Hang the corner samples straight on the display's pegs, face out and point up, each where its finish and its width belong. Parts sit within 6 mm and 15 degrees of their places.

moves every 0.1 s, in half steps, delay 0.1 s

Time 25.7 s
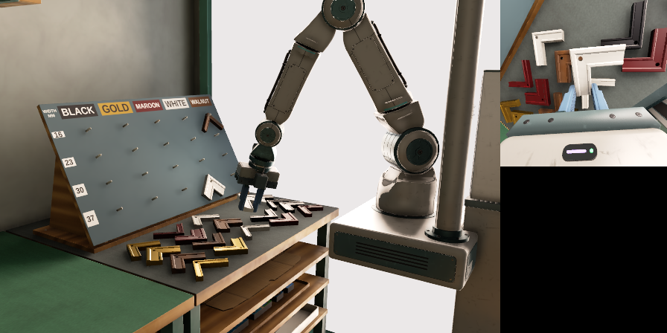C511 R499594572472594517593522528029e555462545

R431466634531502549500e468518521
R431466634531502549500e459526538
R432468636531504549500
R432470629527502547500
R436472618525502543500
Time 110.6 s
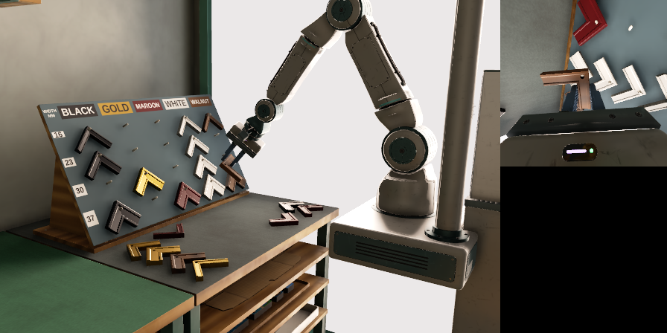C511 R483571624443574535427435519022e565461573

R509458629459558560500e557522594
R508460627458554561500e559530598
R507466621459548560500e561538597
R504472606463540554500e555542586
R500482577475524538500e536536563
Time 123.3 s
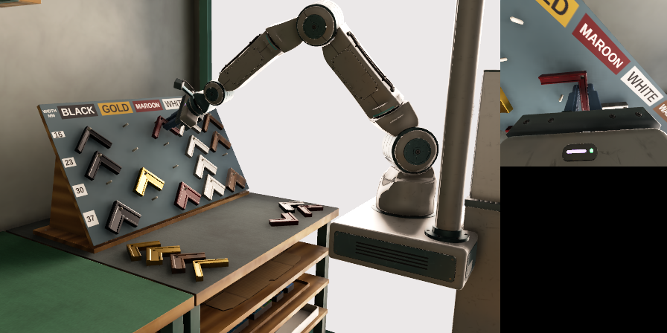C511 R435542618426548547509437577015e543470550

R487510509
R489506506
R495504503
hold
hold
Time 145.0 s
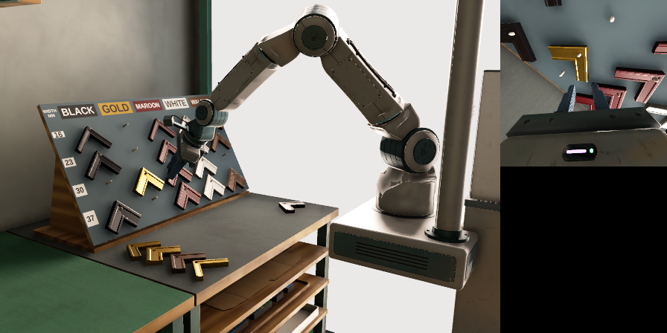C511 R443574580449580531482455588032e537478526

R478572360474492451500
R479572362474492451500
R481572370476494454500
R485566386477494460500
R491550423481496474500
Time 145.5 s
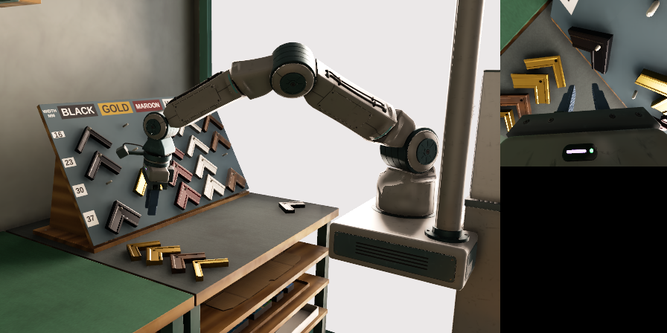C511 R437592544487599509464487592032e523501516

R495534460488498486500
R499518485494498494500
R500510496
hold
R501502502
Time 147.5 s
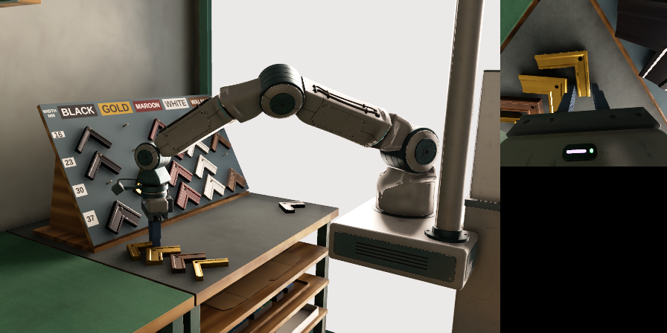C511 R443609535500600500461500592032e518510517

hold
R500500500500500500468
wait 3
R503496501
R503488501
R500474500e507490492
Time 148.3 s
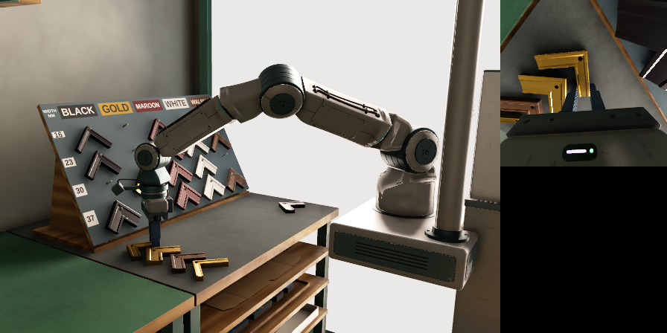C511 R443609535500600500461500592022e518510517

R498462501501500502500
R498450513505500509500
R498438535511502517500
R494428562519506531500
R492422588526508545500
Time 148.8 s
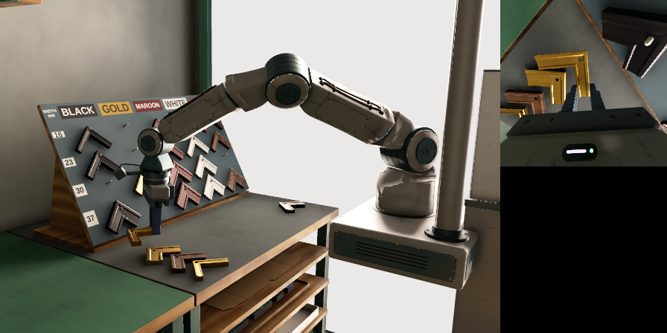C511 R443599538494600503462495592022e522503515

R494420608531510554500
R494420616534510559500
R492420617533510562500
R492420617531510563500
R491424616529510559500
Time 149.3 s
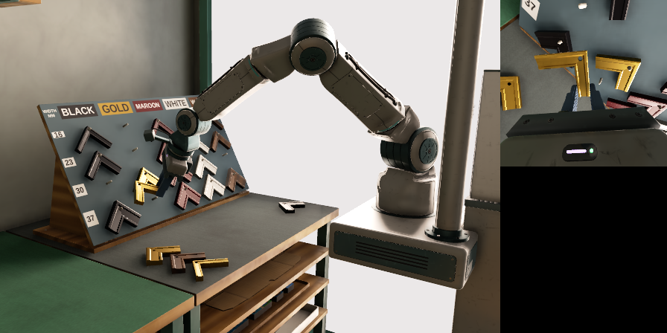C511 R440579564451582529481458588022e536484514

R491432607526508554500e516454603
R489446583520504542500e505474586
R489466551512502527500e497490554
R489486526508502514500
R489502513
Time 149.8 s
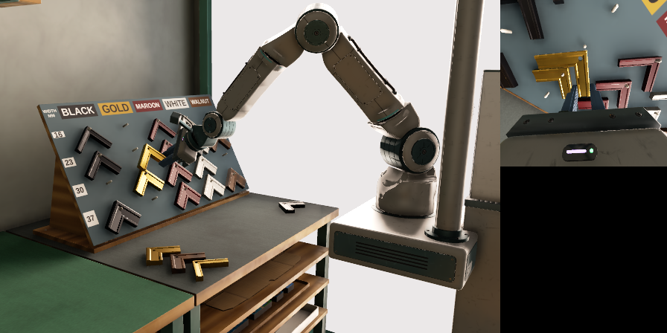C511 R438564587426549545507439579022e539474534

R492504506
R496502505
hold
R498502501
hold
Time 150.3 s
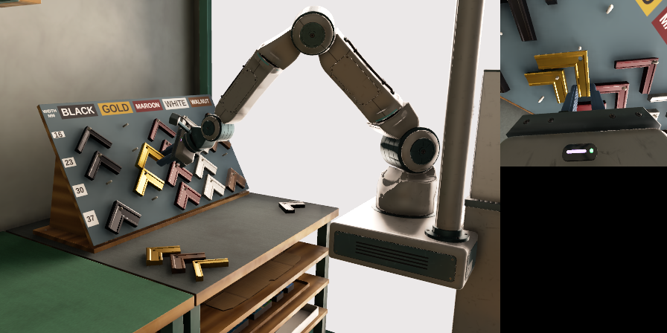C511 R436564589425547547509438578022e537476535

hold
hold
R494496497
R488492495
R483492493498500501500
R482494496
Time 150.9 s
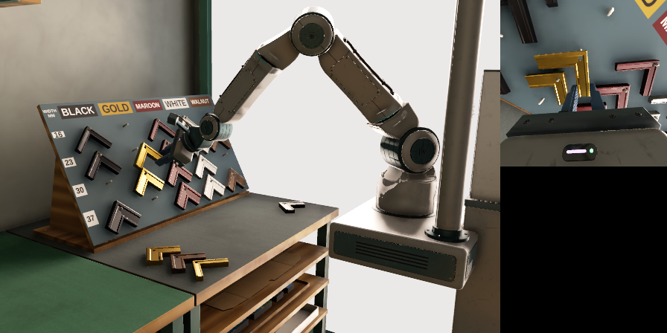C511 R435564589425547547509438578022e537476535

R483500502
R485506506
R487508509
R485510510
R485510510
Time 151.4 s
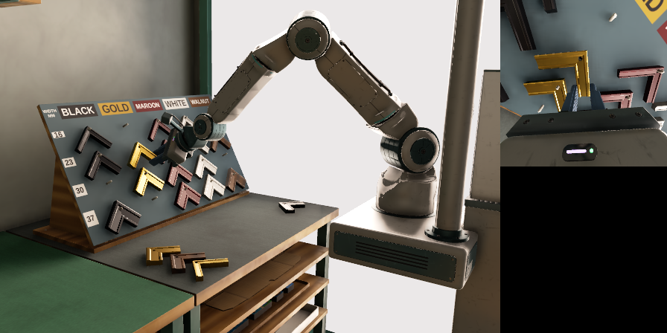C511 R430564589425547546509438578022e534479535

R486508508
R491506505
R496504505
hold
R498500501
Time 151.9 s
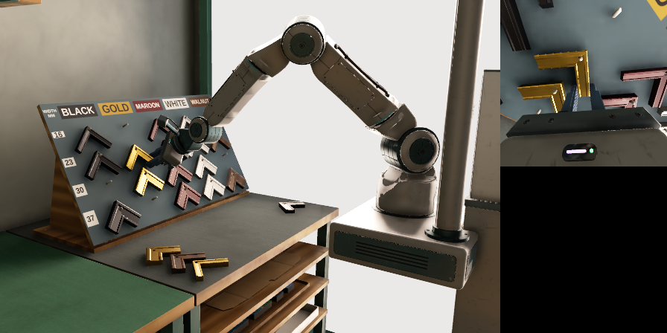C511 R428566591425547546510438578022e532481536

hold
hold
R500500500500500500510
R500500500500500500509
hold
hold
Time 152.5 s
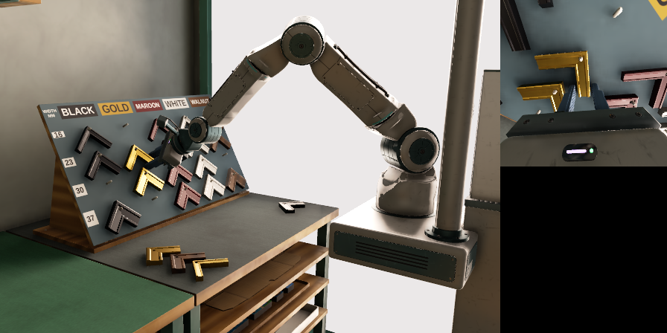C511 R427566591425547546509438578031e532481537

R504498498
R511494494
R519488490
R527482483502498499500
R533482473507494492500
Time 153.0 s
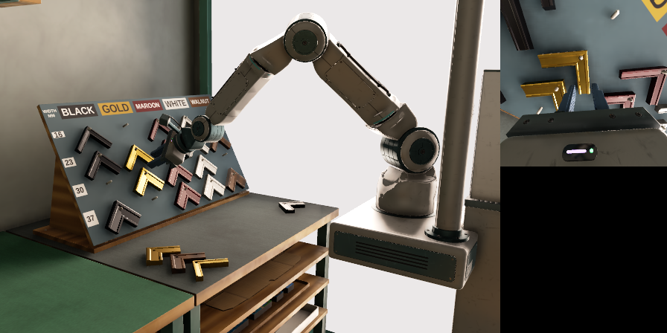C511 R430565590425547546509438578031e533480536

R538488464517486482500
R536500452532474467500e528490438
R533512442544462452500
R529520435553452442500
R528524438557446440500
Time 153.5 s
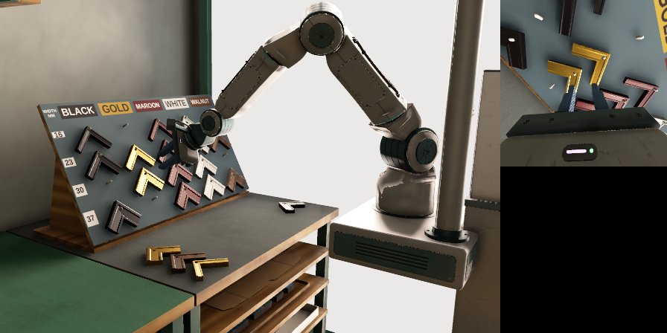C511 R439564578429556543474423558031e541476524

R527528440555442441500
R526528439552438441500
R525528437549434442500
R526526439548432445500
R528526438544430447500
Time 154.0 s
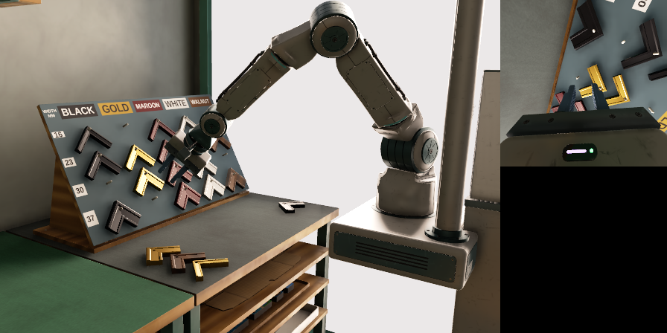C511 R446571562440571536422439490031e545477512

R527526436542428446500
R528526438541424449500
R528526438537422451500
R528526438534420453500
R526524439532418454500
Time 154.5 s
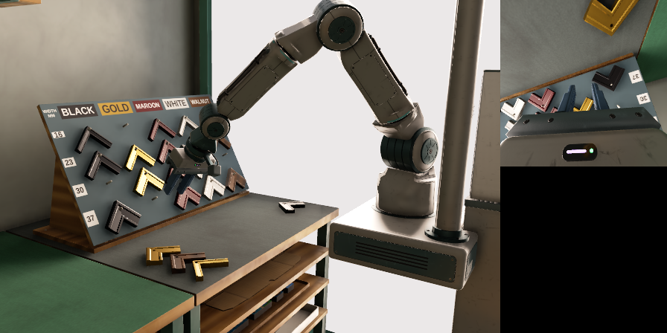C511 R453578546453584529436490424031e547474515

R528526438528416455500
R529526435525414457500
R527524436521412459500
R528524438520410460500
R530524437516408462500
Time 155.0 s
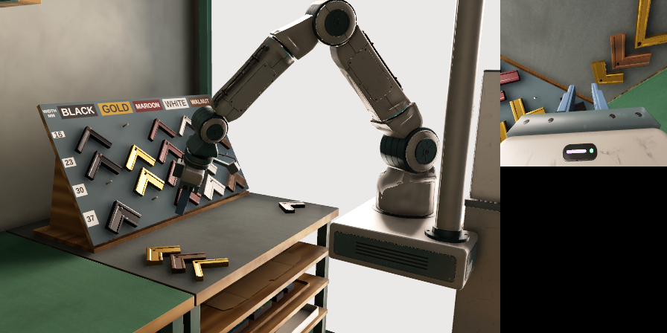C511 R461584529469593520511524404031e545472525

R529524435513406464500
R528524438509406466500
R528524438506404469500
R530526437503404471500
R530528437499404473500
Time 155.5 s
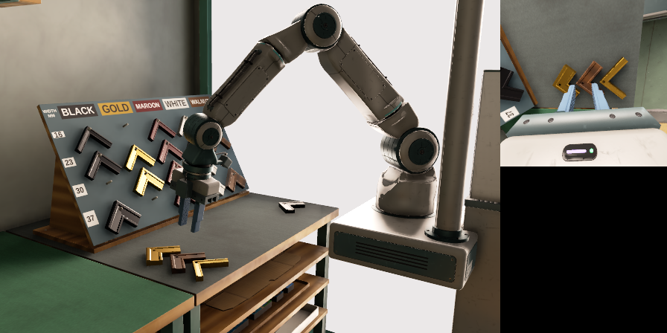C511 R468590513485598510584518449031e539475533

R527532440497408477500
R525534444494414480500
R520530457494434485500
R511526474495460491500
R505518488497480495500
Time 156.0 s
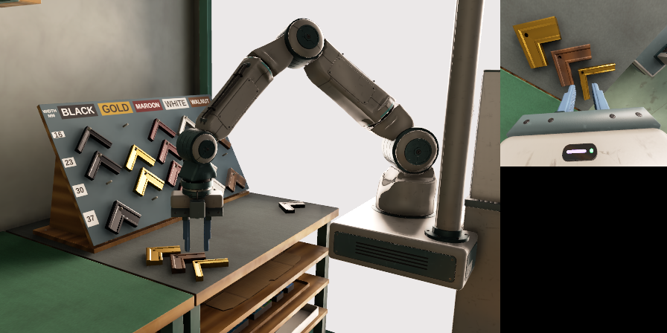C511 R474598499500600501598500518031e530483539

R503512496
R502506499
hold
hold
hold
R500504496
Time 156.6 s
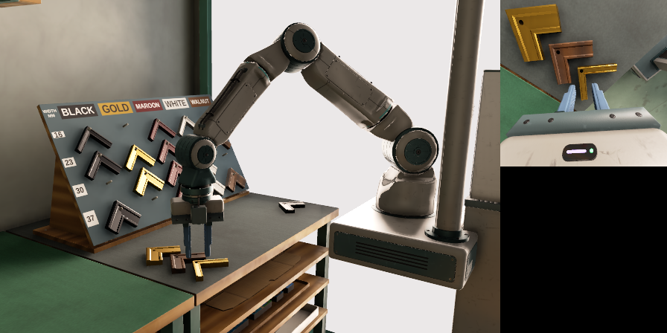C511 R475600498501600501597499523031e528486540

R502506490
R503512485499500503500
R504516482
R504522486
R502524490
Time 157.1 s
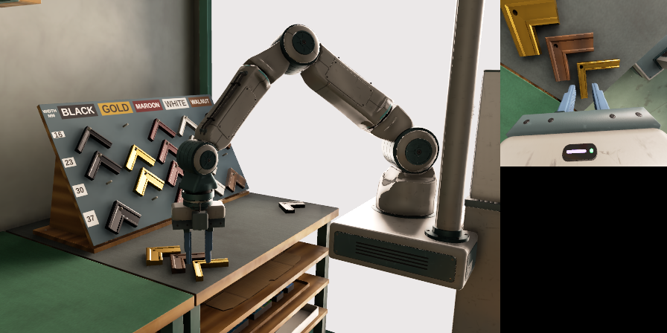C511 R475603495500600500597500523031e527487538

R502526495
R502526499
R500518500
R500510500
hold
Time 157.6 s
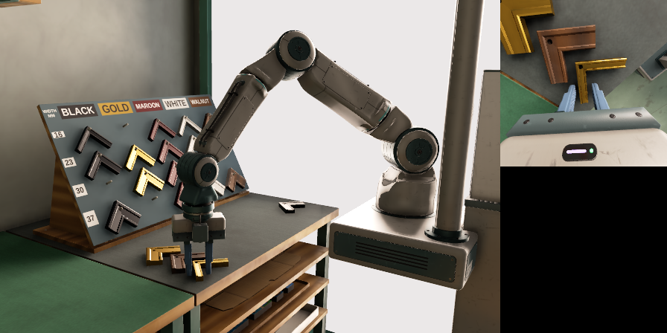C511 R475609494500600500597500523031e525490536

hold
hold
R501500502500500500469
hold
hold
hold
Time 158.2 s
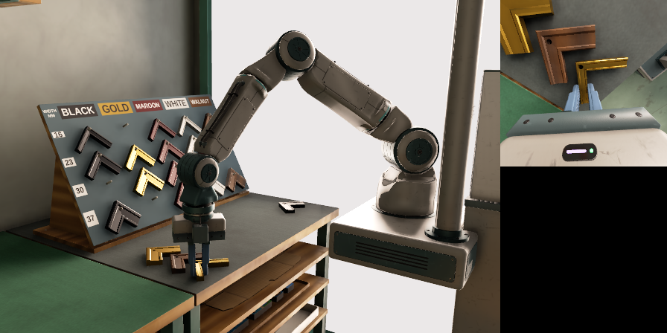C511 R476609494500600500597500523015e524491536

R500494500
R500486500
R500474500
R498464501
R490450512502500504500
R478440532507500510500
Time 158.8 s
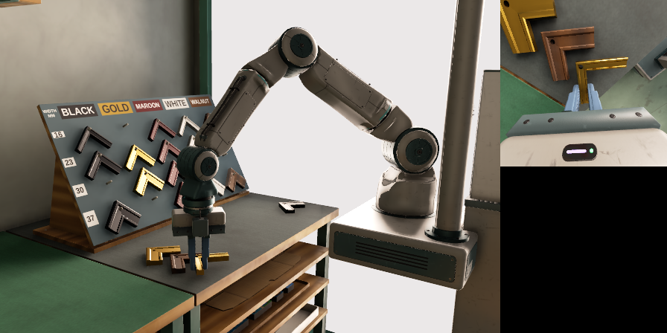C511 R475605494500600500597500523015e526488537

R462432556512500518500
R443430580516500526500
R432428597519500531500
R426428605522500533500
R426428605523500535500
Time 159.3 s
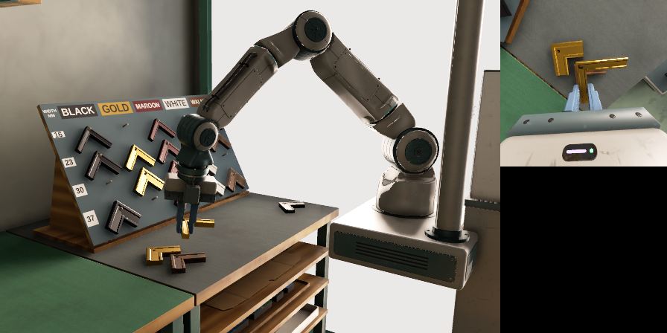C511 R464588510482598511596515524015e535478539

R426428603523500535500
R426428603521500536500
R426426603521500536500
R427426605523500535500
R426426605523500535500
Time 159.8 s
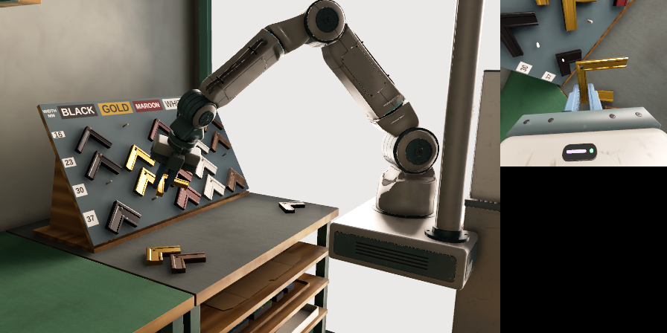C511 R445569537454584528588539529015e542471540

R427426602521500536500
R427426605521500536500
R428430599522500533500
R432438593520500530500
R444454573515500524500
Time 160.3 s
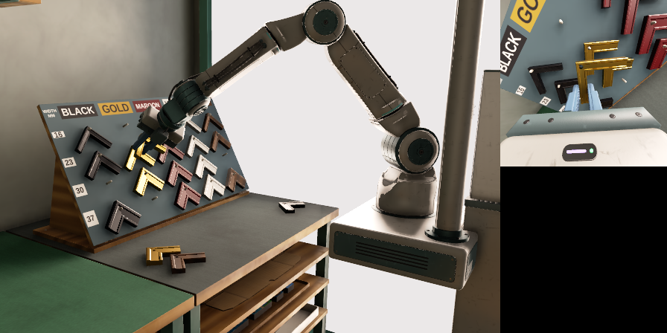C511 R426550563432560542573557538015e542472539

R460474548508500516500
R475492525505500509500
R484502513
R491506505
R496502505
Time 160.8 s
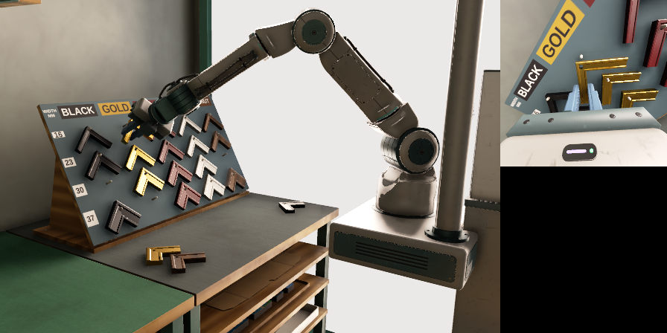C511 R416544575425547546565563543015e537476538

R496500502
hold
R500502500
hold
hold
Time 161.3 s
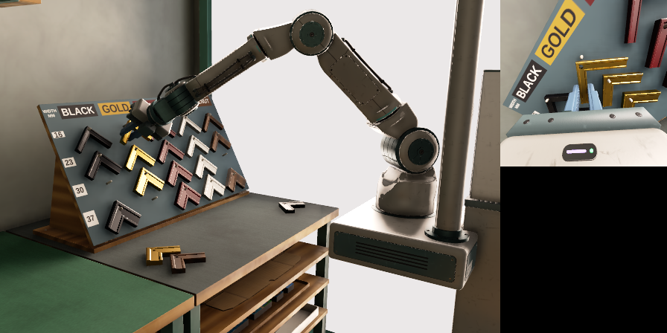C511 R415545575425547546565563543015e536477538

hold
R501498506
R501494511
R499494514
R496496514498502501500
R492500511
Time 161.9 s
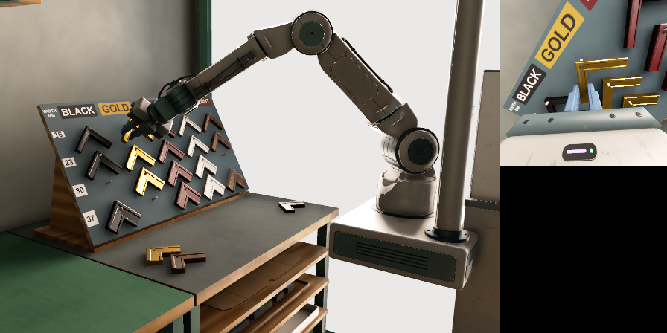C511 R415544578425547546565563542015e536476539

R488504511
R485508510
R485512510
R485510510
R487508509
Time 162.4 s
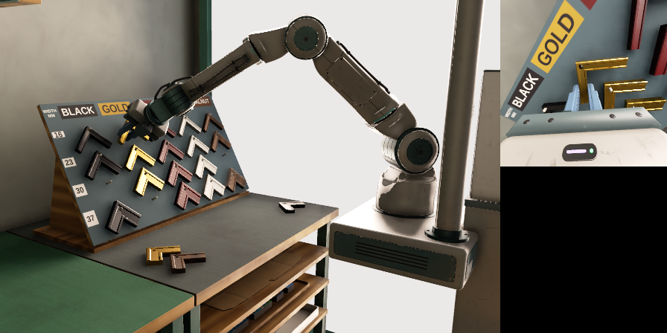C511 R412546580425547547565563542015e534479540

R490506507
R493504504500500500500
hold
hold
hold
R503500501500500500527
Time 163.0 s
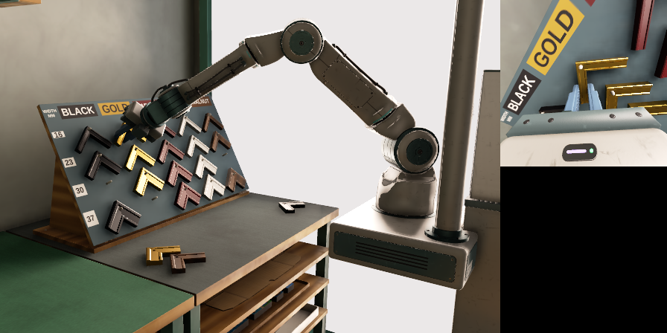C511 R409547581425547547565563542015e531481541

hold
hold
hold
R504498498
R509494495
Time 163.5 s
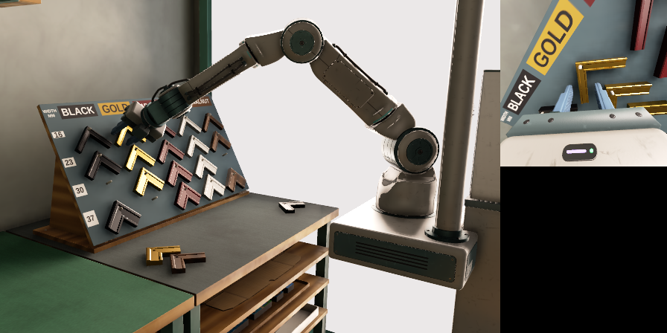C511 R410547581425547547565563542042e532481541

R519488490
R527482483
R546486485498500496500
R568500496495500491500
R593520517489500483500
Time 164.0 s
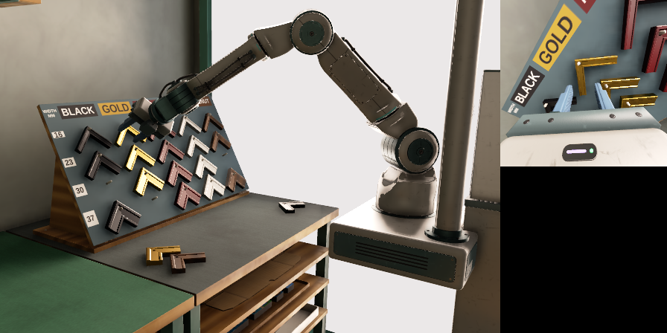C511 R418544578426549546566562541042e537476540

R611542534485500476500
R625556547482500471500
R630564553481500469500
R633566554481500469500
R633568554480502467500
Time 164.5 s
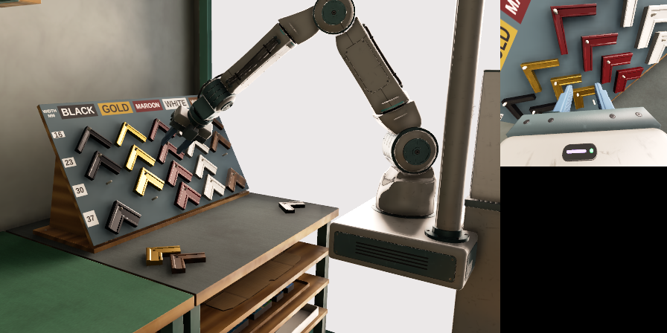C511 R447556588439569538579551534042e551465549

R632566552479500468500
R632564552479500468500
R633564554480500467500
R634564551480500467500
R634564551479500468500
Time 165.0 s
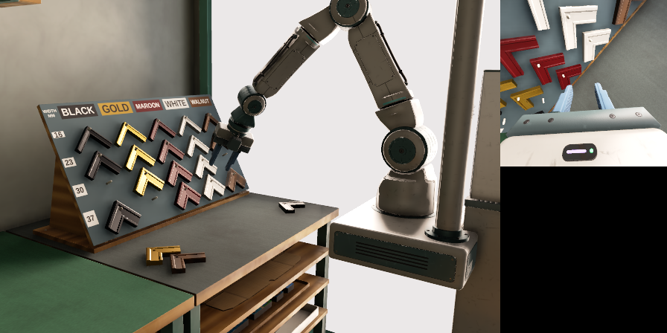C511 R481573602461589525591532527042e565460569

R634562551479500468500
R632564552481500469500
R631566551481500469500
R627566548481500469500
R616564545483500473500
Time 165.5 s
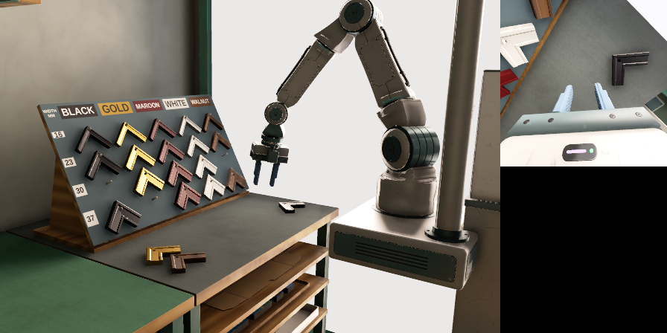C511 R515589615487599509597511523042e576464588

R590554534487500480500
R556540520492500486500
R525526509
R506514503
R501506502
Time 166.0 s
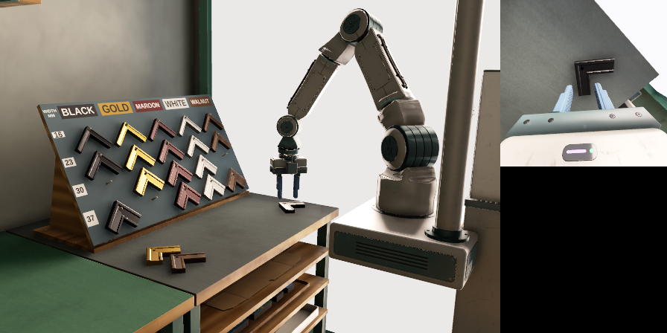C511 R532600621500600501597499523042e579470600

hold
hold
hold
R500506500
R500514500498500501500
R498524501
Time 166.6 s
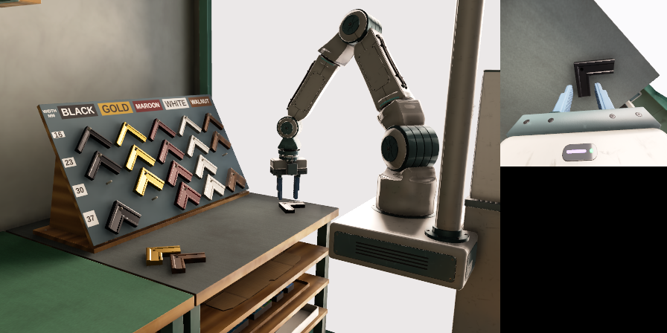C511 R532601621500600501597499522042e578470601

R498528501
R500530500
R500530500
R500522500
R500512500
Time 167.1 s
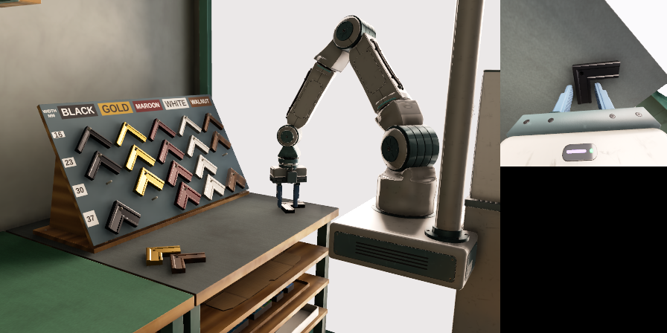C511 R532608621500600500597500522042e574475604

R500504500
hold
hold
hold
R500500500500498500460
R500500500500498500460
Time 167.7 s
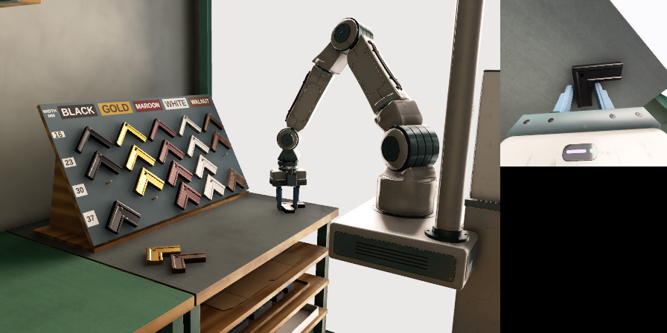C511 R532610621500600500597500522042e573476605

R500500500500500500471
hold
R500494500
R500486500
R500476500
R499464498
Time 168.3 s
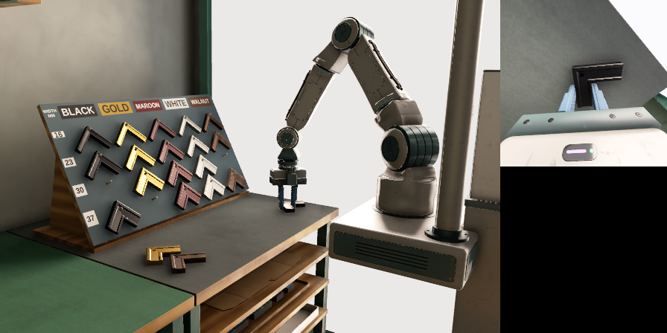C511 R532608621500600500597500523029e574475605

R485456490502500504500
R465452476505500509500
R437458454509500513500
R409466435513500520500
R388474421515500524500
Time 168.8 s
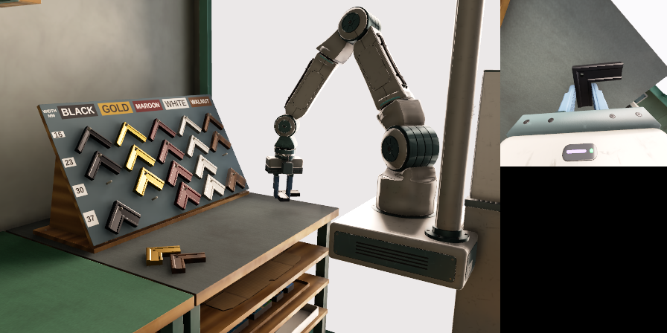C511 R525598617495600504597504523029e576468597

R381476416516500526500
R383476417517500527500
R387478420517500527500e439492406
R391478422516500526500e442500408
R393480423515500524500e446504406
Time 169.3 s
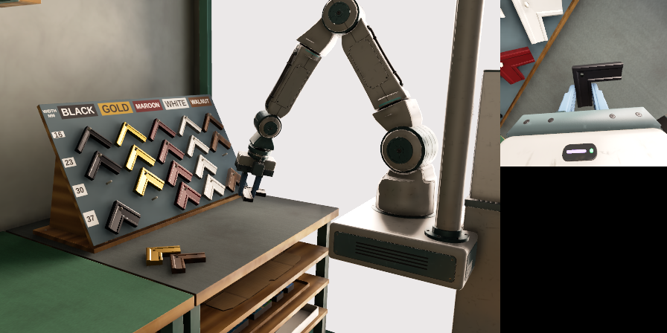C511 R496592596472594518594523525029e560464575

R395478422515500524500e448508398
R390476420516500526500e451516404
R383474417517500527500
R380472414518500529500
R379472413516500530500e454532443
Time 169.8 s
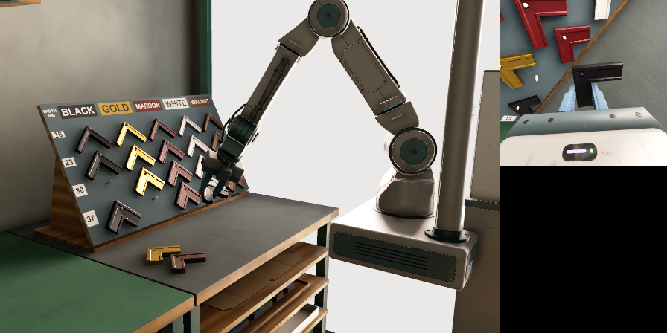C511 R468587576453583530587539530029e547467552

R381472412516500530500
R381472412517500527500
R383474415517500527500
R383476417517500527500
R390480425516500526500
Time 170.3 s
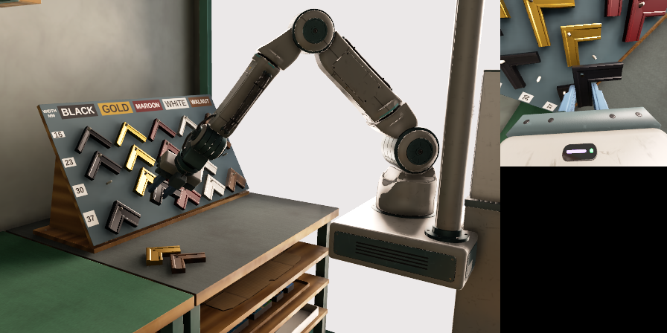C511 R437579553434564540575554537029e535478538

R401484437514500522500
R427492461508500516500
R456498485505500509500
R478502501
R488504507501500502500
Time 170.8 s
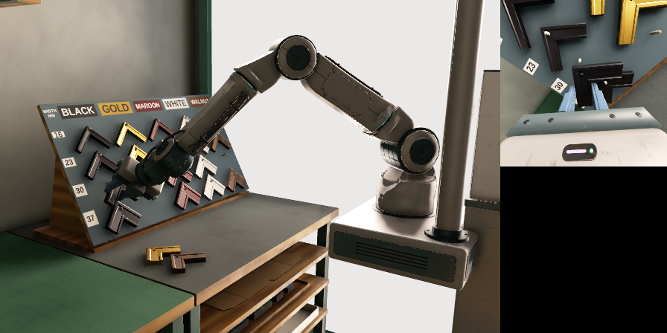C511 R415576539425548546566562543029e525492528

R494504506
R496502505
hold
hold
R501500502
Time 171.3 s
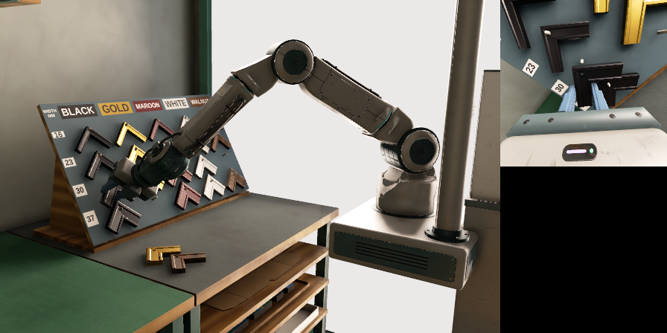C511 R413577540425547546565563543029e523494528

hold
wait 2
R501496506
R501490515
R500488521498500501500
R497490520
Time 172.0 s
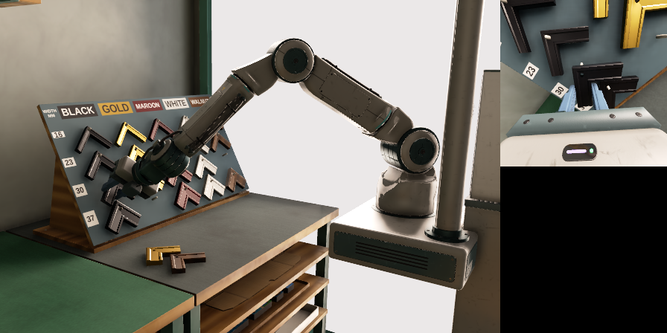C511 R413576542425547546565563543029e524493529

R492498515
R489504513
R485510510
R485510510
R483510511
